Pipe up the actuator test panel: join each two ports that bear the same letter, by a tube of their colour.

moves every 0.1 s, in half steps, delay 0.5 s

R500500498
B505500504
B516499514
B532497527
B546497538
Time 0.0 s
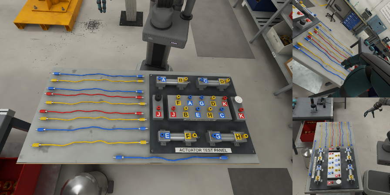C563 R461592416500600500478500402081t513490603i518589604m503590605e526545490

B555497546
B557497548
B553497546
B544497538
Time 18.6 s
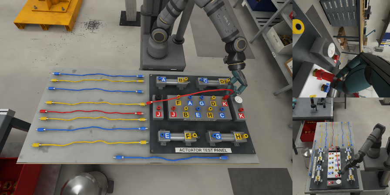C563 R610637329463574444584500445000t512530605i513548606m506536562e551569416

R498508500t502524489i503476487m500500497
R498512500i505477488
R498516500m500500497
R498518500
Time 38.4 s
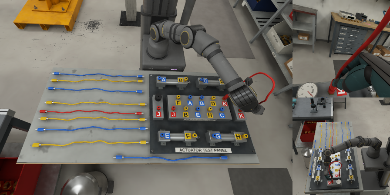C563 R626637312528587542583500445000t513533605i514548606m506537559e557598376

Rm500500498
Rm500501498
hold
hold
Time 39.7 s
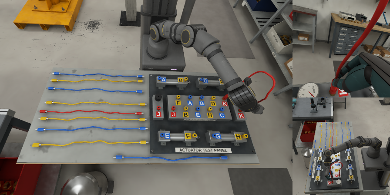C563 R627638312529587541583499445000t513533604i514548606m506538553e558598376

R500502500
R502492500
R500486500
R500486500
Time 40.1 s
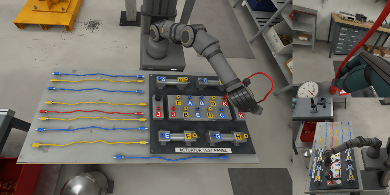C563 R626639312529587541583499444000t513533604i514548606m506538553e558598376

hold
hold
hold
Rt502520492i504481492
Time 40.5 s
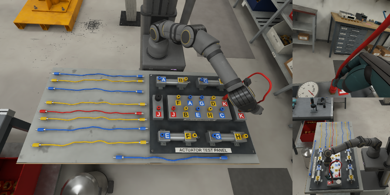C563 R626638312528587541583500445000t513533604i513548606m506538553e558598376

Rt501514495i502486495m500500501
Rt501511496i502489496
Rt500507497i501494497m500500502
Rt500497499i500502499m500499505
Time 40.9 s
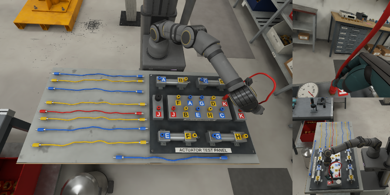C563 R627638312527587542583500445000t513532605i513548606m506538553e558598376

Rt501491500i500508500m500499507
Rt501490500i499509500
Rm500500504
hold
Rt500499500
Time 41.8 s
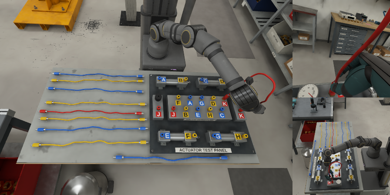C563 R627637312528587542583500445011t512522604i513556605m506537562e558598376

R385466478507524486500
R353480483509528482500
R341490488509530480500
R336498492509530480500e435446534
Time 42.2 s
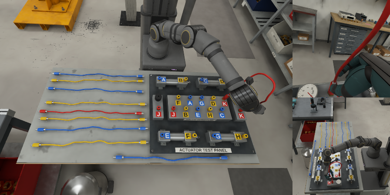C563 R624634311529586542582500443012t512522604i513557605m506537562e556597376

R334500496509532482500
R334504502511532484500
R334506506511532486500
R338512516512534488500
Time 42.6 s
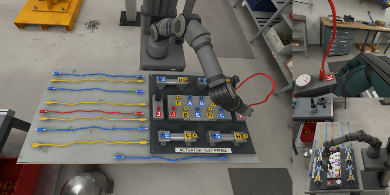C563 R602629307544580540572495431012t512522604i513557605m506537562e545586381

R339516524512534490500
R343520536514536493500
R345522542514536495500
R350522545512538496500
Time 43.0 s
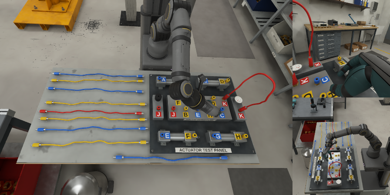C563 R574630307560572534556493417012t512522604i513557605m506537562e534579386

R351522543510538496500
R363518539506536496500
R381516532504532496500e478498509
R407512525502528496500e484498505
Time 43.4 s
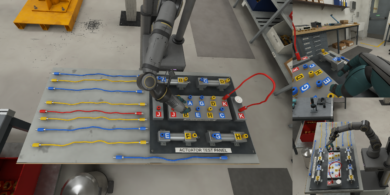C563 R546633312570567525536497407012t512522604i513557605m506537562e527575392

R431510519502524496500e490500502
R460506511500514496500
R482502505
R496500500500502500500
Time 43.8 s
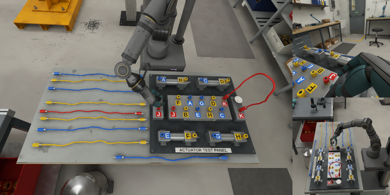C563 R522636318577563511514500401012t512522604i513557605m506537562e521573395

hold
R500500500
B499500500
B493496500
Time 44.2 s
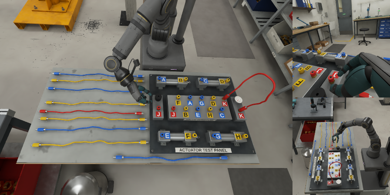C563 R513637321579561503504500400012t512522604i513557605m506537562e520573396

B482488500
B470480500
B460473500
B453469501
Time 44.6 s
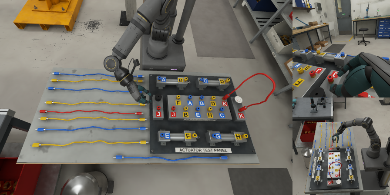C563 R513637321579562502503500400012t512522604i513557605m506537562e520573396

B450467501
B451468500
B456471500
B464476500
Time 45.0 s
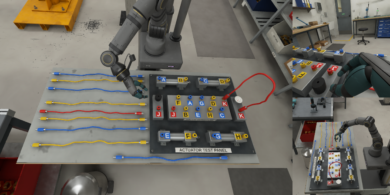C563 R505637332579562503503500400012t512522604i513557605m506537562e512573407

B475483500
B488492500
hold
hold
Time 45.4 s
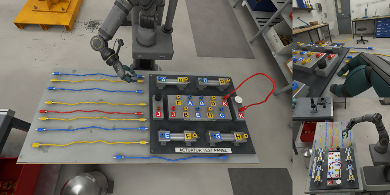C563 R492637352579562502503500400012t512522604i513557605m506537562e499573427

hold
hold
hold
hold
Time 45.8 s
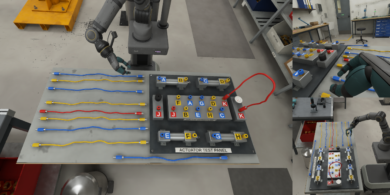C563 R487637359579562503503500400012t512522604i513557605m506537562e494573434

R500522498
R500546498
R506570498
R514576497
R524566499
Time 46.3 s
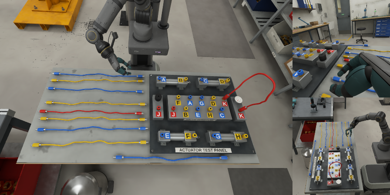C563 R488637359579562503503500400012t512522604i513557605m506537562e495573434

R530548501
R524526501
R514512499
hold
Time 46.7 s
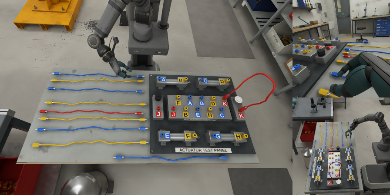C563 R489647358579562503503500400012t512522604i513557605m506537562e493576429

hold
hold
hold
R508508500506500500500
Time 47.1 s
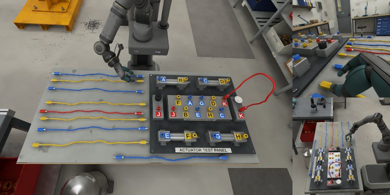C563 R493654358579562503503500400012t512522604i513557605m506537562e494577427

R520518497510500500500
R534532497514500499500
R538536497516500499500
R534530499
R524520501
hold
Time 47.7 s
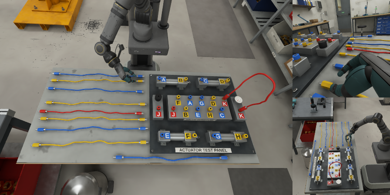C563 R494655358579562504503503400012t512522604i513557605m506537562e494577427

hold
hold
Rt500503500i500499500
Rt500505500i500496500
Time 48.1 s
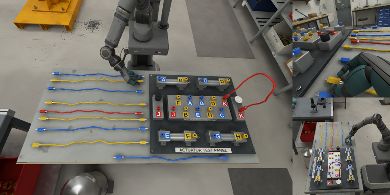C563 R500660358579561509503510401012t512522604i513557605m506537562e496578425

Rt500505500
Rt500504500i500496500
Rt500504500i500496500
Rt500504500i500496500
Rt500504499i500496499
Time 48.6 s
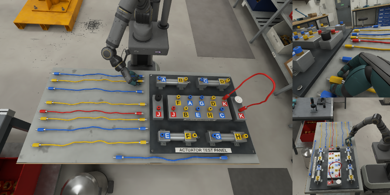C563 R501661358579561508503509400009t513524604i513555605m506537562e496578425

Rt501514495i502486495m500500498
Rt503524489i504478489m500500497
Rt503526487i505475487
Rt502523489i504477489m500500497
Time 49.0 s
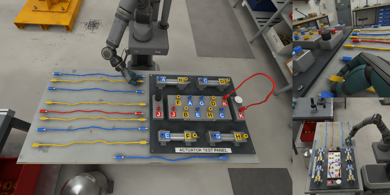C563 R501661358579561508503510401004t513528605i513552606m506537562e496578425

R500492498t502515494i502484494
R500480498t501511496i501488496m500500497
R500454500
R500430500m500500497
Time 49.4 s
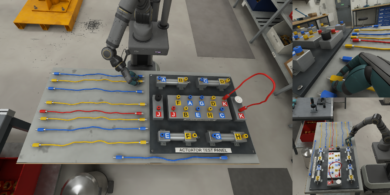C563 R501661358579561509503510401001t513530604i514550605m506537560e496578425

R500426500
R500436500
R500460500m500500498
hold
